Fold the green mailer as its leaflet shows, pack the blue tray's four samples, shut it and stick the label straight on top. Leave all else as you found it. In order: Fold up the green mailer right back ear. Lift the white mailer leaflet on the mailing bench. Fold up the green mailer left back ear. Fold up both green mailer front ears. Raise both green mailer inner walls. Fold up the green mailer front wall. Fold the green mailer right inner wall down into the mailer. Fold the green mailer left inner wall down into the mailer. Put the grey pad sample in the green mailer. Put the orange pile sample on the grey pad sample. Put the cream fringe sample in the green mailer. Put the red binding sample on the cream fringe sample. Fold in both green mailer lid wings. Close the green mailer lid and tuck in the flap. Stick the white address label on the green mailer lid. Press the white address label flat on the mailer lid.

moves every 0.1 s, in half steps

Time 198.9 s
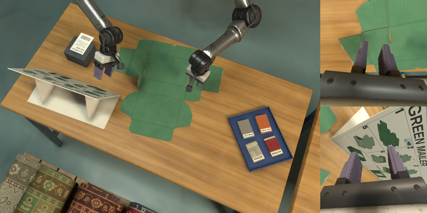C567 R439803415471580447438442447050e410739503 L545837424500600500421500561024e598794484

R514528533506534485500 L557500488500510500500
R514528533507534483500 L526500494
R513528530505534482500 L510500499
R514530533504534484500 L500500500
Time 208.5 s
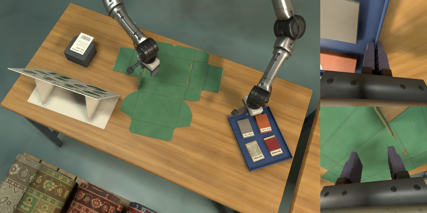C567 R487836440500600500426500567050e443769505 L605860395500600500472500596004e640787464

L501500519500508500500
L501500523500508500500
L501500528500510500500
L502500530502510501500
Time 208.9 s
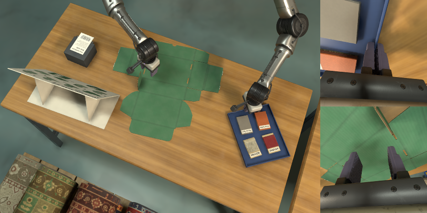C567 R487836440500600500426500567050e443769505 L605860399500600499477501597004e644787467

L502500533502512501500
L501500535500512500500
L501500535500512500500
L500500537500512500500
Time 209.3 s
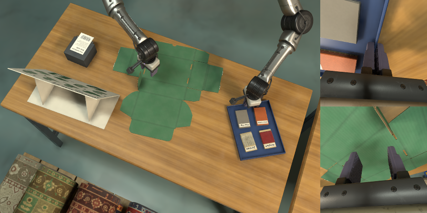C567 R487836440500600500426500567050e443769505 L606860406500600500486500599004e649786470

L501500535500512500500
L503500536500512500500
L503500536500510500500
L502500533502510501500
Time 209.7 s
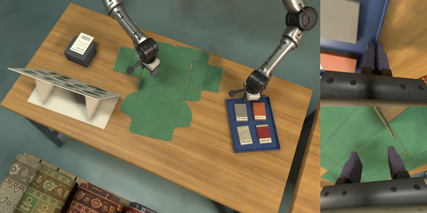C567 R487836440500600500426500567050e443769505 L606860414500600499494501600004e654784474

L501500528502510501500
L500500525500508500500
L500500521500506500500
L500500516500506500500
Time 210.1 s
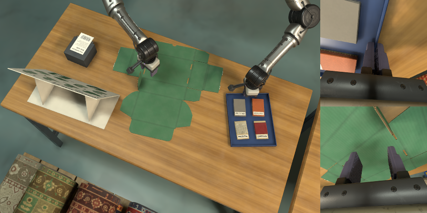C567 R487836440500600500426500567050e443769505 L606860419500600500500500600004e657783476

L501500510
L501500507500502500516
hold
hold
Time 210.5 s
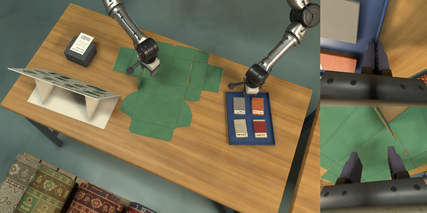C567 R487836440500600500426500567050e443769505 L606860421500600499502501600004e658783477

hold
hold
hold
hold
hold
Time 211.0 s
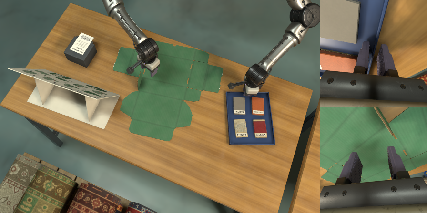C567 R487836440500600500426500567050e443769505 L606860421500600500502500600020e658783477

hold
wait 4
L500490500
L499480502
L497466501500498500500
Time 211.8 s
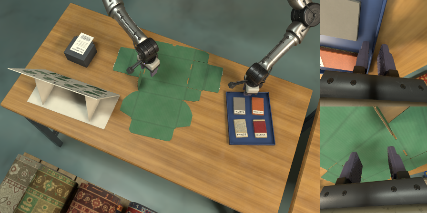C567 R487836440500600500426500567050e443769505 L606857421500600500501500600020e659782476

L489460499500494500530
L472464496502482501500
L452476496504472502500
L440486497504464502500
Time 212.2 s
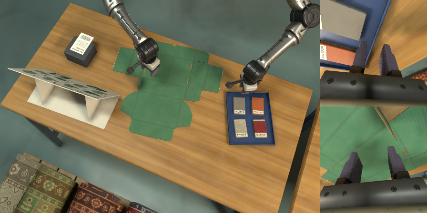C567 R487836440500600500426500567050e443769505 L599851420499600501487499599031e658782475

L438488496502462501500
L438488493502460501500
L438488493502460501500
L437488495502462501500
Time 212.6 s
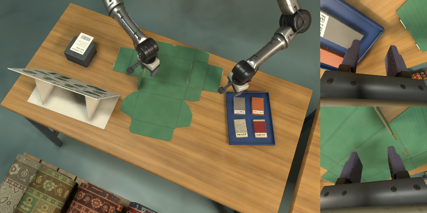C567 R487836440500600500426500567050e443769505 L587848419498600502459498591050e648789473

L437488495502462501500
L437488495502460501500
R501502498 L437488495502460501500
R506508485500498500500 L437490495502462501500
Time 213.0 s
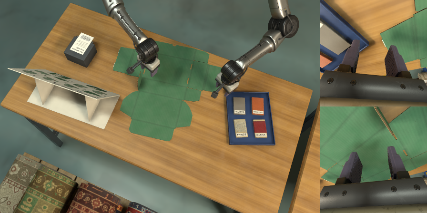C567 R487836439500600500426500567050e443769505 L573846418497600502435496576050e637795472

R514520471500494500500 L438488493501462503500
R519534458500492500500 L438488493503460504500
R521546457500492500500 L439490494502460501500
R514554471 L439496499502460501500
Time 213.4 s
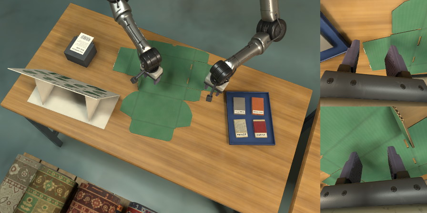C567 R491843431500600501422500563050e453771500 L560844417495600502417494555050e625799471

R504556489 L442502502502462501500
R498558499 L445510509502462501500
R499554502 L450514512501464503500
R502542501 L463512509501470503500
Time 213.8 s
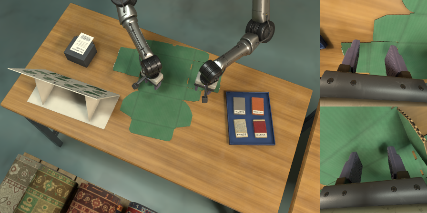C567 R491855431500600501422499563050e461776499 L549846419493600502405492531050e614803472

R502528501 L475508504502480501500
R501512498 L487504502500490500500
hold
hold
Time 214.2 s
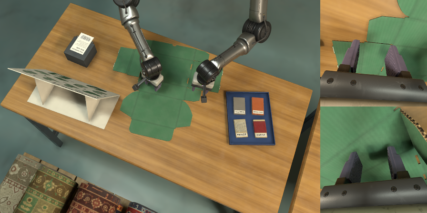C567 R491857430500600500422500563050e463777499 L547846419492600502403492524050e611805474

hold
R498500499500494500500 L500510500
R498502499500488500500 L498520499
R497504501500478500500 L497538501
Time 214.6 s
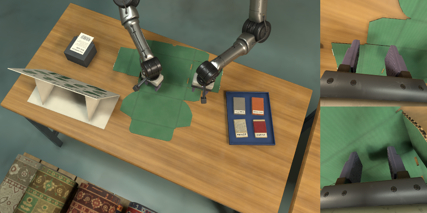C567 R491858430500600500419500558050e463777499 L547849419492600502403492524050e610805474

R496506503500470500500 L496548500
R495506502500464500500e497494496 L495550502
R496506500500464500500 L495542502
R496506498500466500500 L497530501
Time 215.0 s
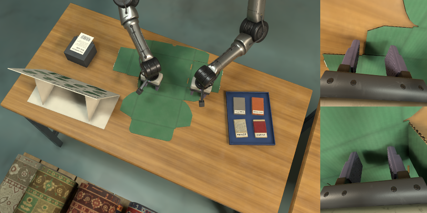C567 R490859431500600500407500536050e463777499 L546859419492600502403492524050e608806475

R497508501500468500500 L500522500
R499510502500478500500 L500516500
R499514502 L497512501
R500512500 L497506501
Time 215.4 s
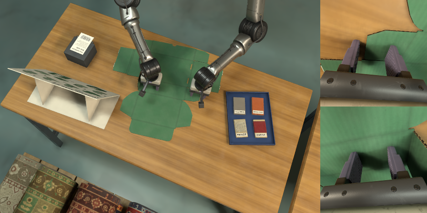C567 R489861431500600500403500524050e464777499 L546862419493600502403492524050e607806476

R501508498 L500504500
R500506500
R500506500500500500500
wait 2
L492504502
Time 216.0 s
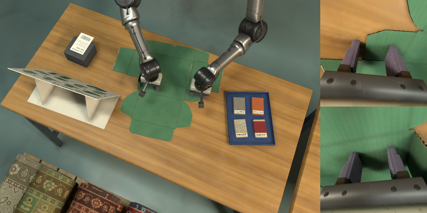C567 R490861431500600500403500524050e465777499 L546862419493600502403493524050e607806476

L485502503
L481502506
L481502506
L489502503
